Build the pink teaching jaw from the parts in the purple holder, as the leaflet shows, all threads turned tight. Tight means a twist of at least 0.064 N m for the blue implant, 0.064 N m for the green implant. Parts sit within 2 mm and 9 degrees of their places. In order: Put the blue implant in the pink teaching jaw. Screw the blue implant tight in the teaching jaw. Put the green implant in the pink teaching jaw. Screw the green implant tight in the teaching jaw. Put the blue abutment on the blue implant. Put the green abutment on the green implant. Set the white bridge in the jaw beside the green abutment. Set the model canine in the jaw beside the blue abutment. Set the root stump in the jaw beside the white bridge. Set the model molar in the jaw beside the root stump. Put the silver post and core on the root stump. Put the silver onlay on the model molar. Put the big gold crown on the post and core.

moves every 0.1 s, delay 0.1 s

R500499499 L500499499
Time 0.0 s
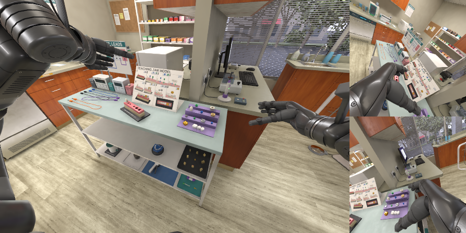C538 R571556330437550560565491575096t515488623i521606624m504606625r487607622l472604602e624590241 L453516358556539573582489443096t515512623i521394624m504394625r487393622l472396602e385538293 E514535

B501502500
B503507499
B506514499
B509521499
B512528498
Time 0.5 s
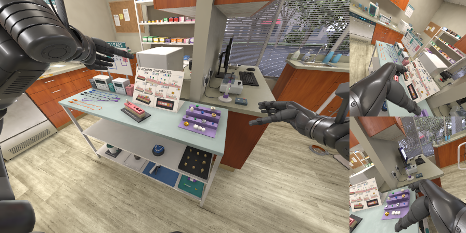C538 R571556330437550560565491575096t515488623i521606624m504606625r487607622l472604602e624590241 L453515357556539573582489443096t515512623i521394624m504394625r487393622l472396602e384538293 E514535

B515535497
B518541497
B521546497
B522551496
B524555496
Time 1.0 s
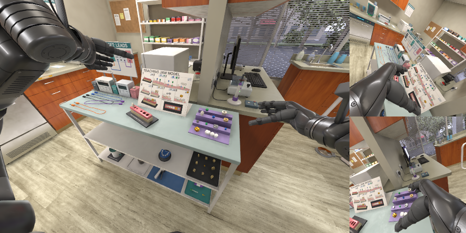C538 R571555329437550560565491575096t515488623i521606624m504606625r487607622l472604602e626590240 L453515358556539573582489444096t515512623i521394624m504394625r487393622l472396602e386538292 E514535

B526560496
L498500501 B527562495
B528565495
B529567495
B529567495
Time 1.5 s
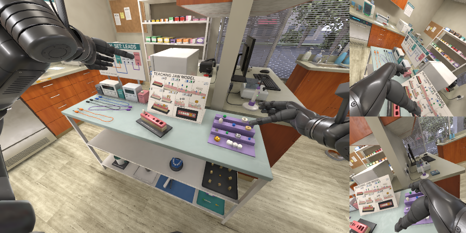C538 R571556329437550560565491575096t515488623i521606624m504606625r487607622l472604602e627590239 L453516358556539573582489443096t515512623i521394624m504394625r487393622l472396602e388538291 E514535

B530568495
B529566495
B529565495
B528563495
B526560496
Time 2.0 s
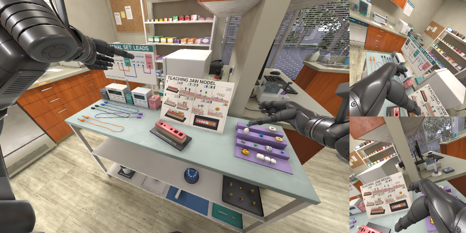C538 R571556329437550560565491575096t515488623i521606624m504606625r487607622l472604602e627590239 L453516358556539573582489443096t515512623i521394624m504394625r487393622l472396602e388538291 E514535

B524555496
B523552496
B520547497
B518542497
R501499499 B515535497
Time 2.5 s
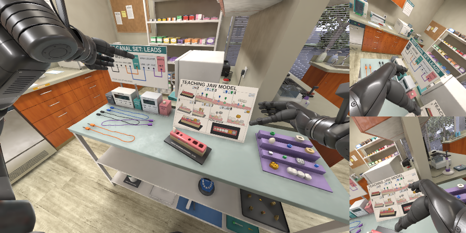C538 R572556329437550560565491575096t515488623i521606624m504606625r487607622l472604602e626590239 L454516358556539573582489443096t515512623i521394624m504394625r487393622l472396602e387538292 E514535

B513529498
B510522499
B507515499
B504509499
hold
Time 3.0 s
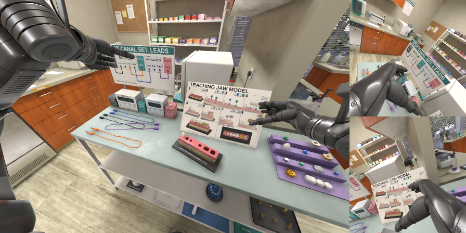C538 R572556329438550560565491575096t515488623i521606624m504606625r487607622l472604602e625590240 L454516357556539573582489443096t515512623i521394624m504394625r487393622l472396602e386538293 E514535

hold
hold
hold
hold
E498500
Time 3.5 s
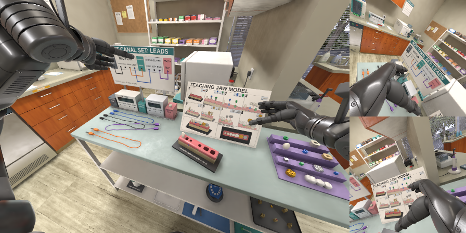C538 R571556330437550560565491575096t515488623i521606624m504606625r487607622l472604602e624590241 L453515358556539573582489443096t515512623i521394624m504394625r487393622l472396602e385538294 E514535

E481502
E452506
E419510
E397513
E392513
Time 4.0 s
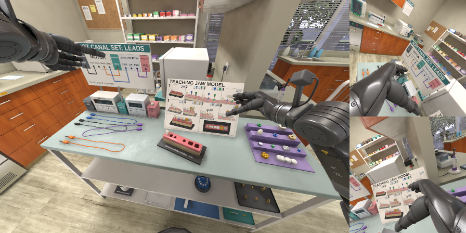C539 R548555343426550545548491587096t515488623i521606624m504606625r487607622l472604602e618589267 L427515345539539583592489462096t515512623i521394624m504394625r487393622l472396602e373537268 E502537

E409511
E441507
hold
hold
hold
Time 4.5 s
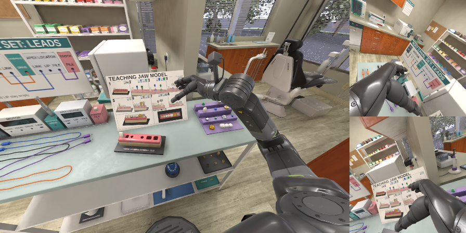C542 R502554352415550515512491599096t515488623i521606624m504606625r487607622l472604602e595588309 L388514310505539592599489499096t515512623i521394624m504394625r487393622l472396602e367536218 E480539

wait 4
Rr500499500
Ri501500500m501500500r500480501l501492504
Ri502500500m502500500r501448487l503463506
Rr502436457l507439486
Ri502500500r502456447l507444457
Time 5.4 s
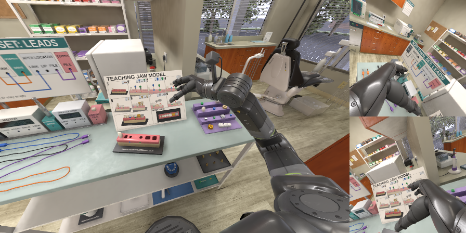C542 R501554352415550514511491599096t515488623i522605624m505606625r488584622l473593607e594588309 L388514309505539592599489499096t515512623i521394624m504394625r487393622l472396602e367536217 E479539

Rr502484459l505472452
Rr501498485l501496470
Rr500500498l500501493
Rr500500498l500500498
R500499499r500501497l500500498
R499499498499499501500l500500498
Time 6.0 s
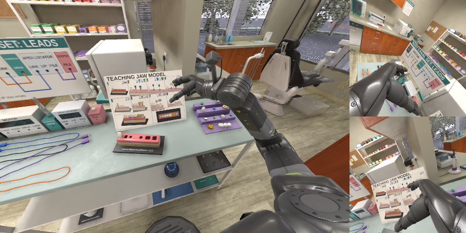C542 R501554352415550514511491599096t515488623i524605624m506606625r490540569l479539562e594588309 L388514309505539592599489499096t515512623i521394624m504394625r487393622l472396602e367536217 E479539

R497499496498497502500r500500498
R495500494496496503500e503498499
R494500491495495504500e504497499
R493499489494494505500e505496499
R491498486492492506500e504497499
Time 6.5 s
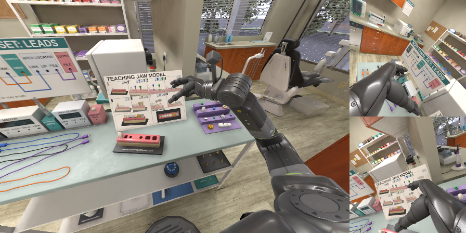C542 R499554350412547508507496600096t515488623i524605624m506606625r490540566l479539560e595588309 L388514309505539592599489499096t515512623i521394624m504394625r487393622l472396602e367536217 E479539

R490497484491491507500e504496499
R490496481489490509500e506496498
R490495479487489510500e507496497
R491493477485488511500e507495497
R491490476483488512500e508495497
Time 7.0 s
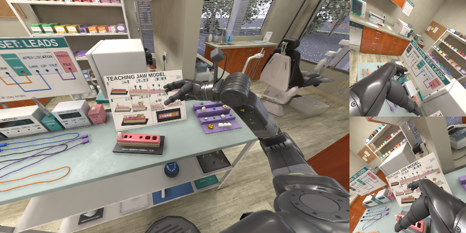C542 R494552341407535488492512599096t515488623i524605624m506606625r490540566l479539560e597586308 L388514309505539592599489499096t515512623i521394624m504394625r487393622l472396602e367536217 E479539

R493487475481488513500e508495497
R494483475479488515500e508494497
R496480476477488516500e509494496
R499477478475488516500e509493496
R502473481473489517500e510493495
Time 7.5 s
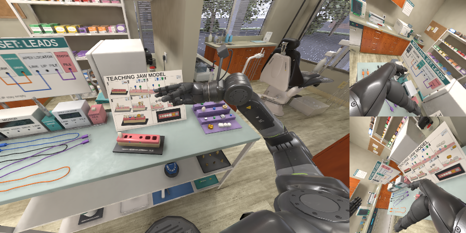C542 R490545328408505462467538586096t515488623i524605624m506606625r490540566l479539560e601583307 L388514309505539592599489499096t515512623i521394624m504394625r487393622l472396602e367536217 E479539

R504470484470489518500e510492495
R507467488468490519500e510492495
R510464494466491519500e510492495
R513464501464493518500e509492495
R515463508462493519500e509492495
